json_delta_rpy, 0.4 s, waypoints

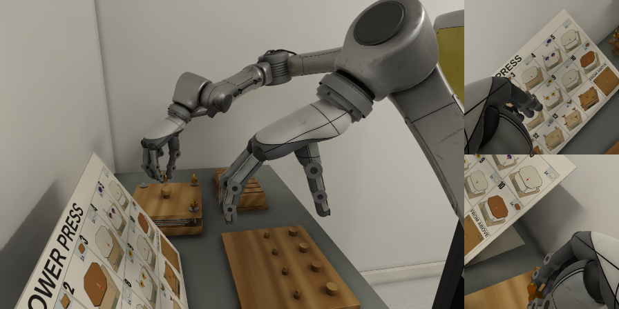R 736 -137 150, 0 0 -100, 78 63 0, 8, tips 17 39 135, 27 63 136, 7 63 135, -11 47 60. L 520 218 257, 0 0 -100, -100 0 0, 104, tips 9 10 133, 25 -112 135, 6 -113 135, -11 -113 131. Base. Camera 599 571 454, -5 -94 -33, -100 5 2

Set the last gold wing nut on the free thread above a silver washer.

{"right": {"position": {"x": 60.7, "y": -80.4, "z": -14.6}, "rotation": {"roll": 0.1, "pitch": -0.2, "yaw": 5.9}, "grip": 0.00, "thumb": {"thumb_x": 1.6, "thumb_y": 13.8, "thumb_z": -4.5}, "index": {"index_x": -2.7, "index_y": -8.0, "index_z": -2.9}, "middle": {"middle_x": -0.5, "middle_y": -4.4, "middle_z": -2.1}, "ring": {"ring_x": 0.0, "ring_y": 0.1, "ring_z": 0.0}}, "left": {"position": {"x": 0.0, "y": -0.1, "z": 0.0}}, "base": {"forward": 0.1, "left": 0.0, "turn_left": 0.0}}
